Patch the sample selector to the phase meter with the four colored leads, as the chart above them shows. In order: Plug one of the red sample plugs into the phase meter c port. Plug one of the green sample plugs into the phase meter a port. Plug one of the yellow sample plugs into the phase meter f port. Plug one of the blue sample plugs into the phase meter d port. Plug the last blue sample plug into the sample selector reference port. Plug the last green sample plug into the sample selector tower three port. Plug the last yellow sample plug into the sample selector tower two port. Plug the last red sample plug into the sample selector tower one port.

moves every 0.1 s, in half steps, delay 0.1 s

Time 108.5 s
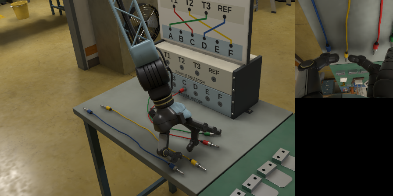C532 R510677446528593477579492561024t500475658i530625657m500522660r470625657e449508491

R500502500e500502500
Re500502500
Re500500500
Re500500500
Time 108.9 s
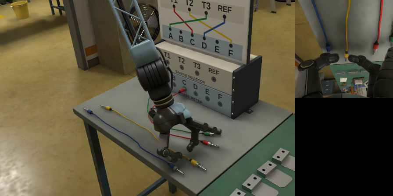C532 R510677446528593477578492562024t500475658i530625657m500522660r470625657e449509491

Re500500500
R500500500
R504502502
R508506505
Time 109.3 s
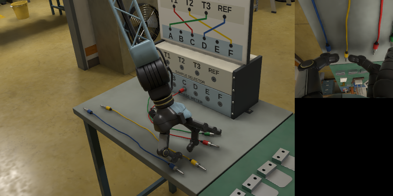C532 R510677446528593477578492562024t500475658i530625657m500522660r470625657e449509490

R509510507500500502500
R507514507
R508514503
R503516506
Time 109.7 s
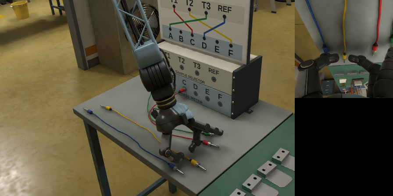C532 R512680447527594477578493562024t500475658i530625657m500522660r470625657e453508482

R502514504
R500514500500498500500
R500510500
R500508502
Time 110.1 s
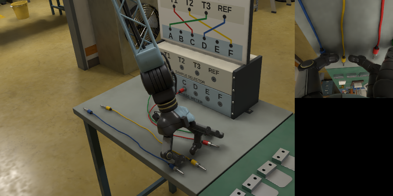C532 R512683447527594477578493562024t500475658i530625657m500522660r470625657e453511481

hold
hold
hold
Rt500499500
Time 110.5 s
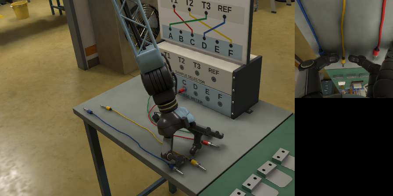C532 R512683448527594477578493562023t500476658i530625657m500522660r470625657e454511480

hold
hold
hold
R502500498t500502500m500498500
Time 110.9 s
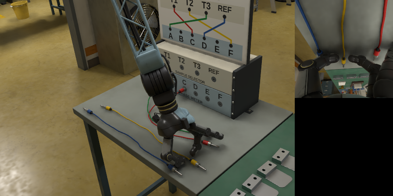C532 R512684448527594477578493562024t500475658i530625657m500522660r470625657e453512481

R502502496t500505500m500495500
R502502496
Rt500504500m500495500
Rt500503500m500495500
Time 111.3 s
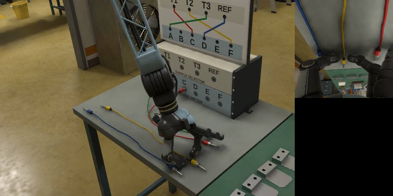C532 R513684447527594477578493562016t500479658i530625657m500518660r470625657e453512481

Rt500503500m500495500
R500500500t500504500m500495500
Rt500504500m500495500
Rt500504500m500495500
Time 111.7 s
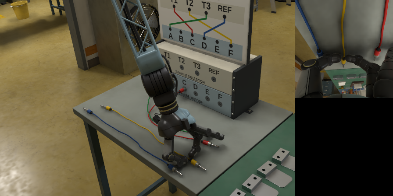C532 R513684447527594477578493562007t500482658i530625657m500512660r470625657e453512481

Rt500504499m500495500
Rt500505499
hold
Rt500501499m500497498
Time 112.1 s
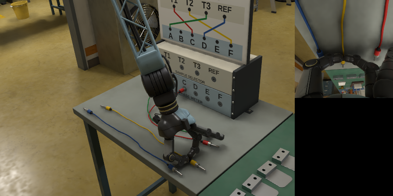C532 R513684447527594477578493562000t500486658i530625657m500508660r470625657e453512481

R500498500t500504497i500497503m500490494r500497503
R500488500t500508495i500493506m500485490r500493506
R502476502t500509494i500492507m500485490r500491508
R503460510500490500500t500507496i500492506m500489494r500492507
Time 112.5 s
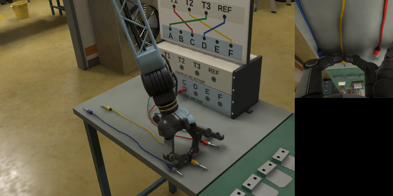C532 R513682447527594477578492562000t500487657i530621660m500506659r470621660e453509481

R506450517500480502500t500505497i500493506m500493496r500493506
R511448531500466502500i500496503m500492496r500497503
R517454536500456502500t500506497i500495503m500491495
R516464548500450504500i500497502m500490495
